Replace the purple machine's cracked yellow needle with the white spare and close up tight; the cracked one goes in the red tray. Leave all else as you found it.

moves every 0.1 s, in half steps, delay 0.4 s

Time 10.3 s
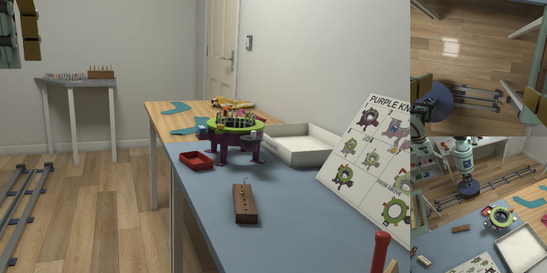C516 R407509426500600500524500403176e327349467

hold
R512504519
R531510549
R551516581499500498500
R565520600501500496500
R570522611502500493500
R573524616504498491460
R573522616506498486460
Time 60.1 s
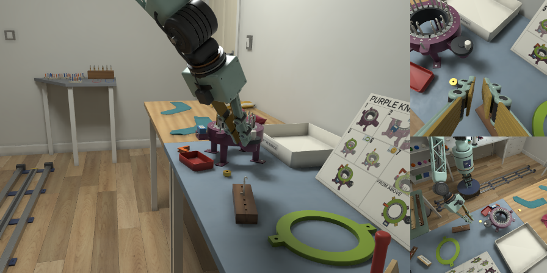C516 R520557489537581545576501436017e397416472

R476474638506466500500
R476478638506466500500
R477482636508464498500
R477486630508464498500
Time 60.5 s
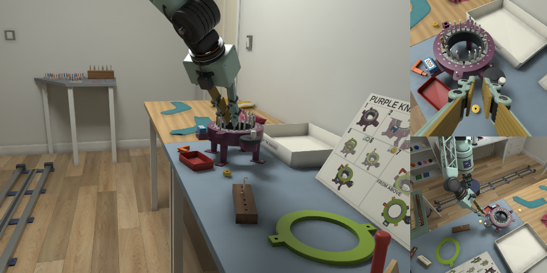C516 R515551517528580554589500454017e398412484

R482500595506472498500
R488510560506480498500
R495516526
R500514508504496501500
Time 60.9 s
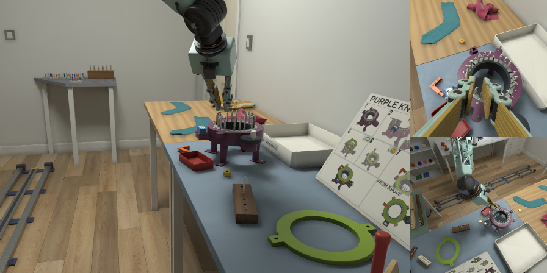C516 R510547544515578561597500476017e400414497

hold
hold
hold
hold
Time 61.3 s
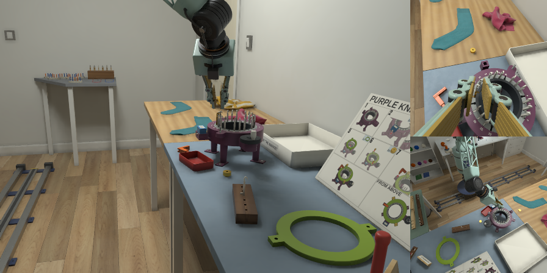C516 R508549552510577563599500485017e402418501

R500512500
R498522501
R500528500
R500524500
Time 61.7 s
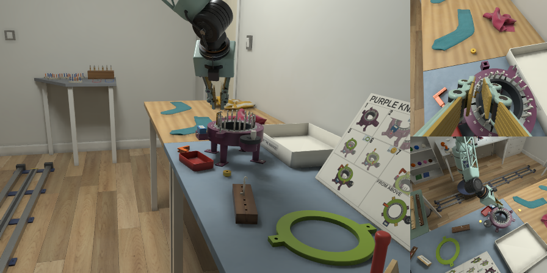C516 R508549552509576564599500485017e402419500

R500516500
R500508500
hold
R499500498500500500483
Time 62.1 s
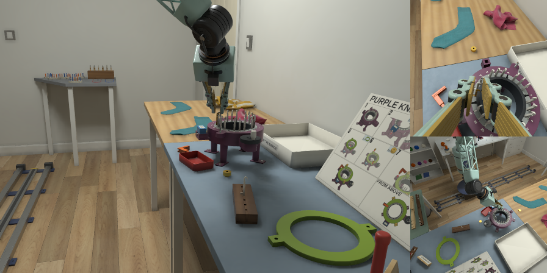C516 R508554552509576564599500485017e404421500

hold
hold
hold
hold
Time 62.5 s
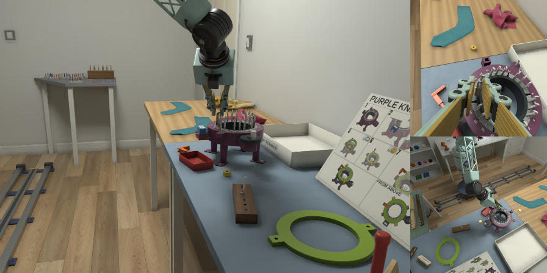C516 R508555552509576564599500485017e404422500

hold
hold
R500492500
R500482500
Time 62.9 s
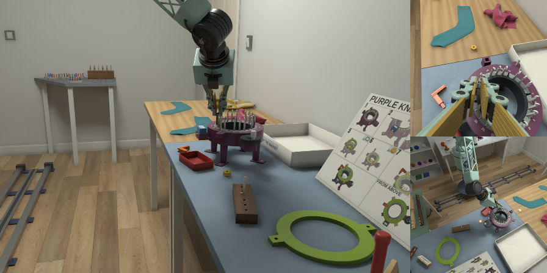C516 R508555552509576564599500485008e404422500

R500466500
R500454500
R500442500
R500436500
R500442500
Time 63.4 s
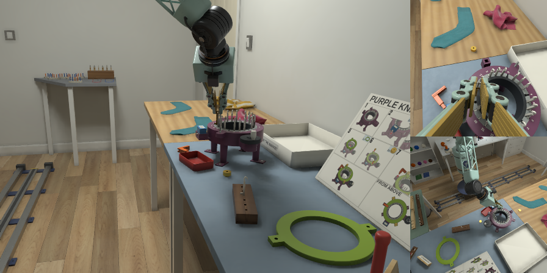C516 R508552552510576564599500485008e403421500

R501454502
R501474502
R500492500
R500502500
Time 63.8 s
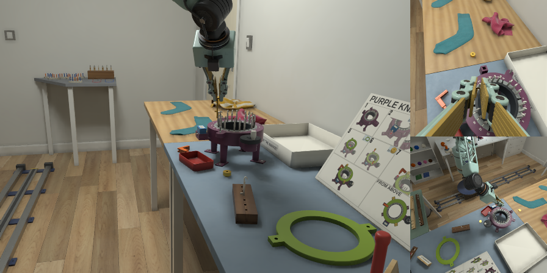C516 R508539552510577564599500485008e399413500

hold
R498500499499504502500
R487500491498518513500
R474502483495536524500
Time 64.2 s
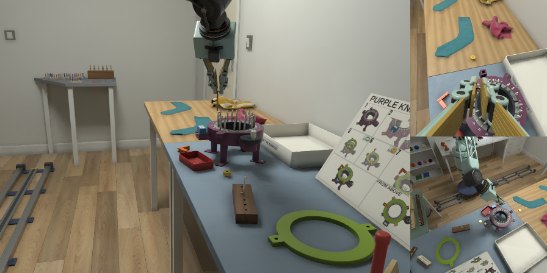C516 R508536552509576564599500485008e398411500

R465510473493548533500
R459520468490552538500
R461530466489554541500
R463532467489554543500
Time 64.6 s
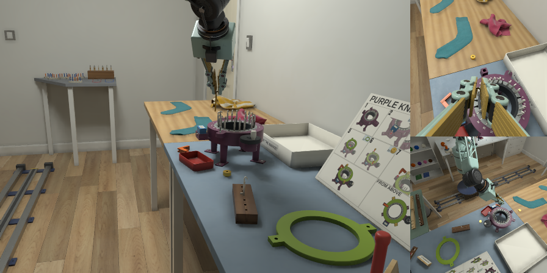C516 R506536550511578562596509473008e396408500

R467536466491554542500
R471540465491554542500
R475540464491554542500
R479542464489554541500
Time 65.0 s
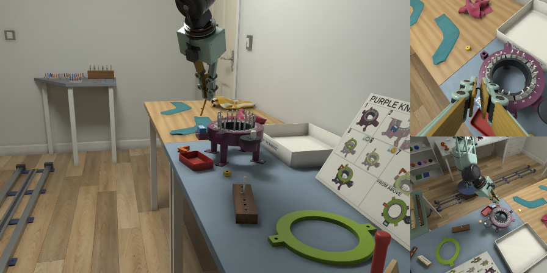C516 R498541544511584554572530438008e392401500

R484542465489554541500
R486544467491556540500
R491544467493556540500
R493544469493554540500
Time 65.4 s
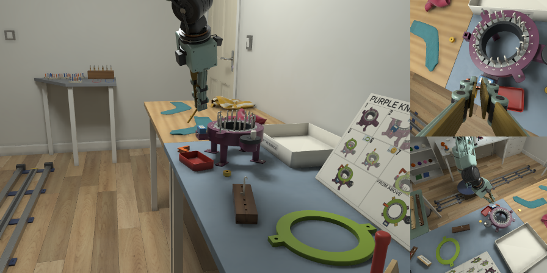C516 R492549536506589546531542415008e393403500

R499546469491554540500
R504548470491556540500
R506548471493556540500
R509548472493556540500
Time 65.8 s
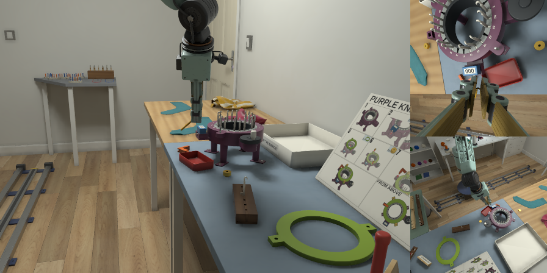C516 R490557530498591541488540409008e397408499

R513548473493556540500
R516550477494554537500
R516550483494546531500
R513546488496536522500
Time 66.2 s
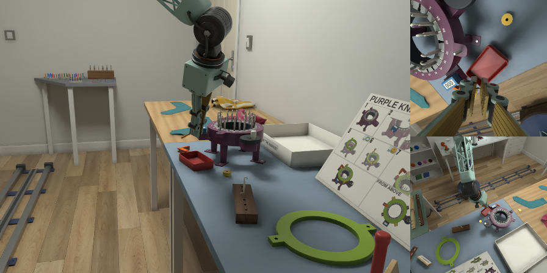C516 R491567524486591538444525421008e404421497

R509530495499520511500
hold
R500500500
hold
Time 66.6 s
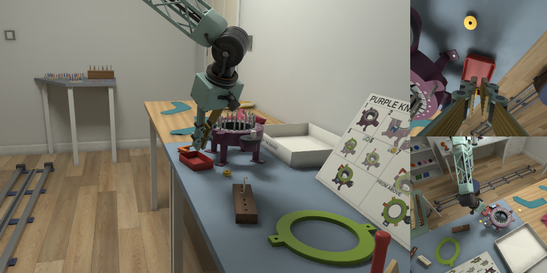C516 R494577519477589540416503446008e411440493

R500502500498500501500
R499510504498502501500
R498520507498504499500
R497528505
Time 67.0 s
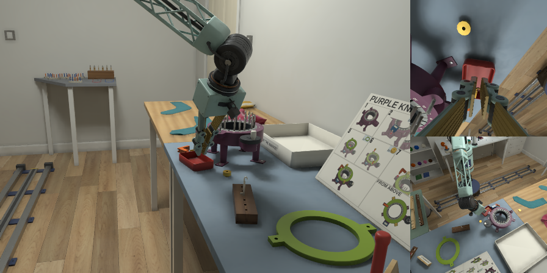C516 R495579519477588542413501451008e412445491

R501528502
R502526499
R500520500
R500512500
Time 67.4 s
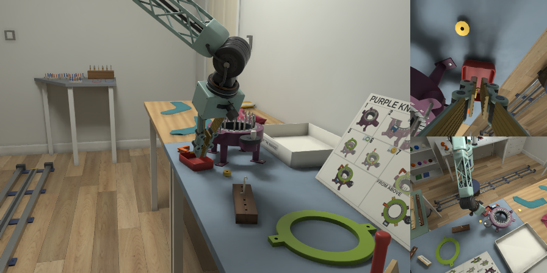C516 R494582520478588541412500452008e413446492

R500506500500500500510
hold
hold
hold
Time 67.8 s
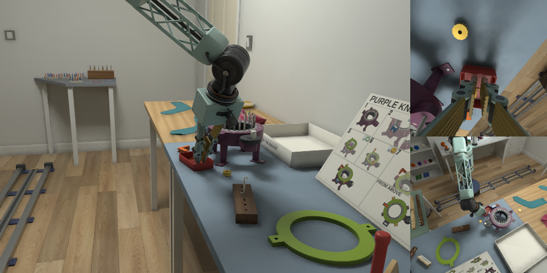C516 R494587520478588541412500452008e413449492

hold
hold
R500472500
R501446498499498498500
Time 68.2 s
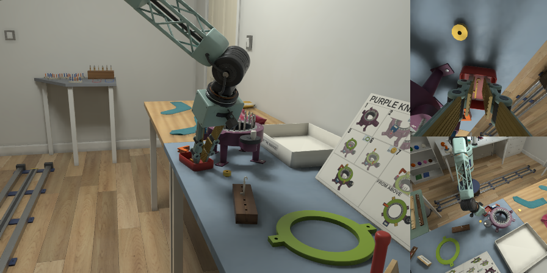C516 R494588520478588541412500452019e414449492

R508436485495492491500
R515452466489482484496
R528462438483468476500
R541464413478458467500
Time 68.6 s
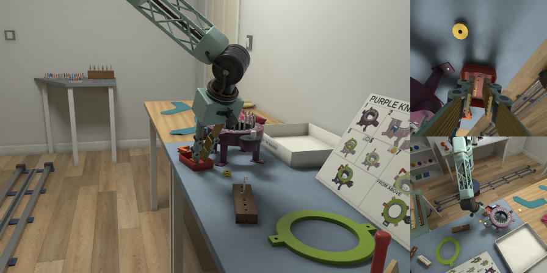C516 R494582519478589541412501452019e413445492

R551466396476454461500
R551472389474454460500
R554474384473454458500
R554476384471456458500
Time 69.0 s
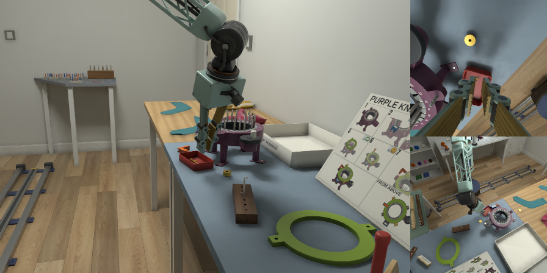C516 R500573508487595528425509435015e409434492

R554480386471456456500
R552484391471456456500
R547488397474458460500
R544494408476460461500
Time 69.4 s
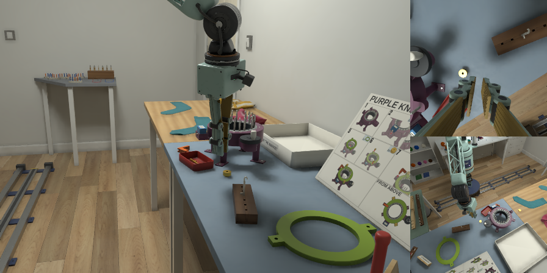C516 R511568484508599512454514412015e404423486

R535506427480466468500
R521518452484476475500
R511522474489488484500
R503516489
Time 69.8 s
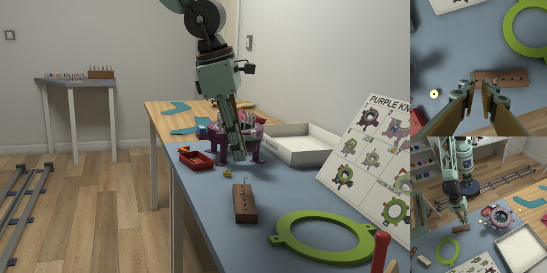C516 R520565466530595503483508402015e400417481

hold
hold
hold
R495506504498504501500
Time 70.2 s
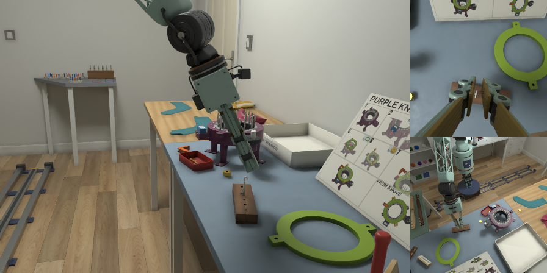C516 R524568457544590500499501400015e398416475

R492510507499506502500
R492516509
R497520503
R498524499
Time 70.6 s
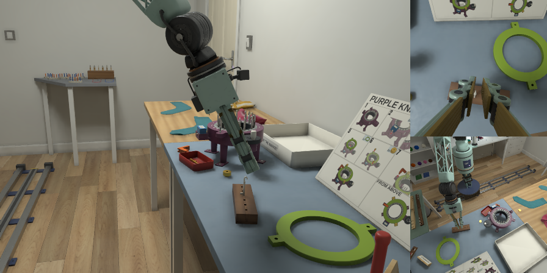C516 R524569457544590499498500400015e398416475

R499522498
R500514500
R500508500
hold
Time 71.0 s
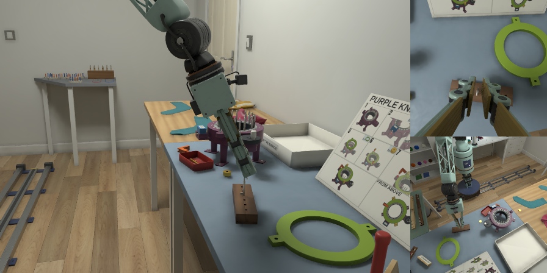C516 R523572458543590498496500400015e399417476

R500502500500500500486
hold
R500500500
hold
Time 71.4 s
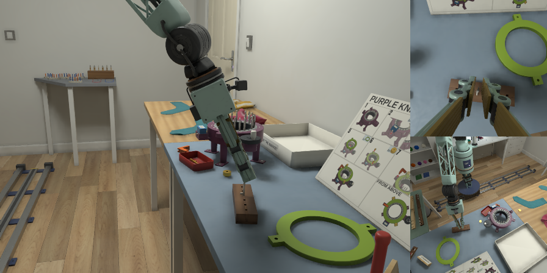C516 R523575458543590498496500400015e400419476

hold
hold
R500498500
R500492500
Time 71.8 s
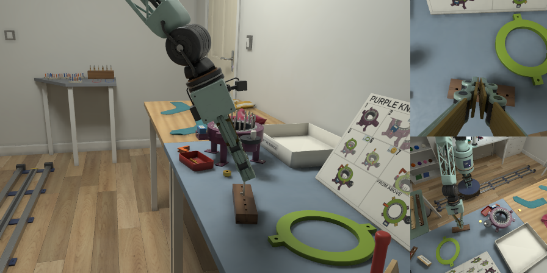C516 R523575458543590498496500400003e400420476

R500482500
R500472500
R500466500
R500468500
R500476500
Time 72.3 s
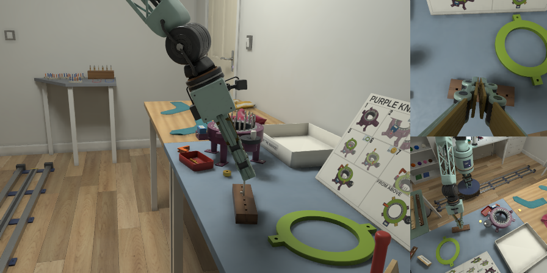C516 R523574458543590498496500400002e400418476

R502488499
hold
R500500500
hold
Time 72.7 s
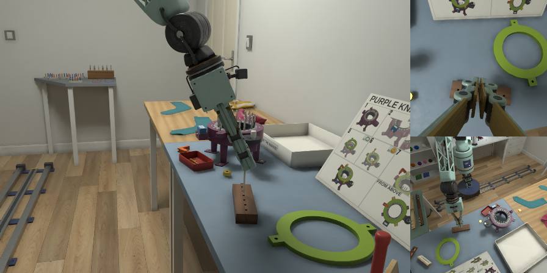C516 R523568458543590498496500400002e398415476

R499496502
R497478518
R495456539500502500500
R490440572
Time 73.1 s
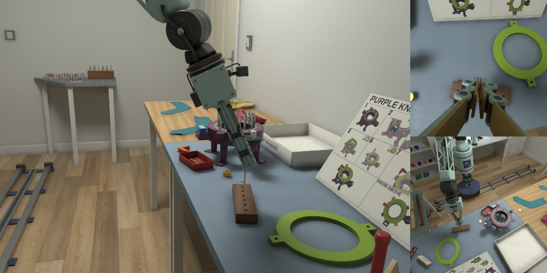C516 R523567458543590498496500400002e398414477

R485442598501504502500
R482446616
R483450622501502502500
R484456623501502502500
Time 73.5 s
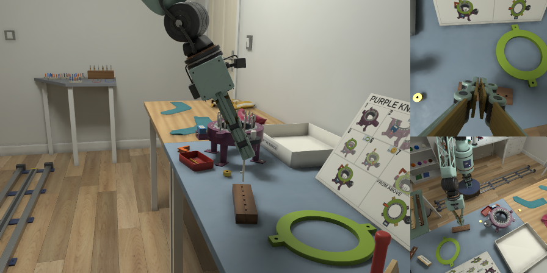C516 R522559466544590498495500400002e395408482

R482462624501502502500
R480462625502502501500
R482466624502502501500
R481468626502504501500
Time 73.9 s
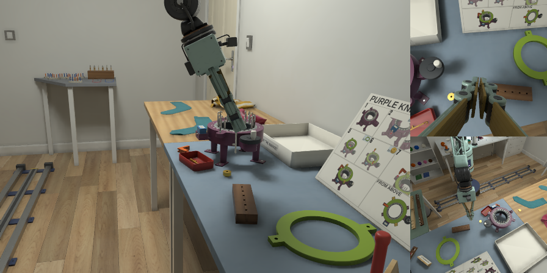C516 R518550487544590497493500400002e391399493

R481470626
R481470626501502502500
R482476626501502502500
R482484626502504501500
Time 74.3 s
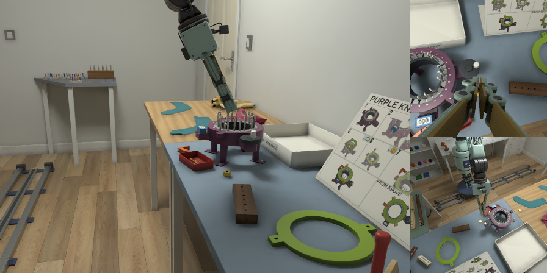C516 R514541516544590496490500400002e385391513

R482492616
R489512576
R495534535502500499500
R498550509
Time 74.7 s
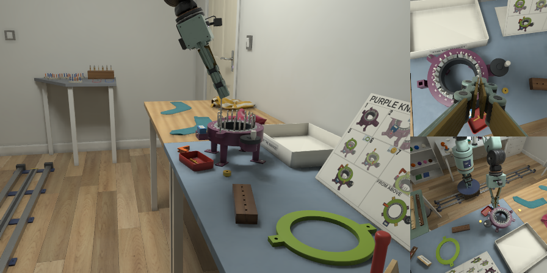C516 R510536543543590495488500401002e381389528

R498554501
R499538498
R499518498
R500502500
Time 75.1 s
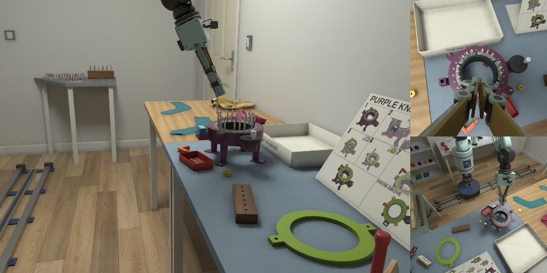C516 R509540553543590494487500401002e381391535

hold
hold
hold
R500500500
